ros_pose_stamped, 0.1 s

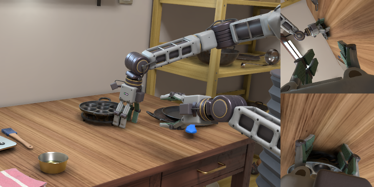R 564 -505 16, 11 -9 -99, 65 76 0, 81. L 500 -163 153, 44 -85 -29, 3 33 -94, 70. Camera 881 1061 499, -22 -95 -23, -97 21 8
right_pose: {position: {x: 0.5635, y: -0.5052, z: 0.0156}, orientation: {x: 0.345, y: 0.936, z: -0.023, w: 0.065}}
right_gripper: {position: 0.0807}
left_pose: {position: {x: 0.5001, y: -0.1633, z: 0.1526}, orientation: {x: -0.120, y: 0.793, z: -0.565, w: 0.195}}
left_gripper: {position: 0.0702}

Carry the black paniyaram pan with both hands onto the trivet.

right_pose: {position: {x: 0.5867, y: -0.5397, z: 0.0155}, orientation: {x: 0.350, y: 0.933, z: -0.030, w: 0.073}}
right_gripper: {position: 0.0802}
left_pose: {position: {x: 0.5003, y: -0.1636, z: 0.1523}, orientation: {x: -0.120, y: 0.793, z: -0.565, w: 0.195}}
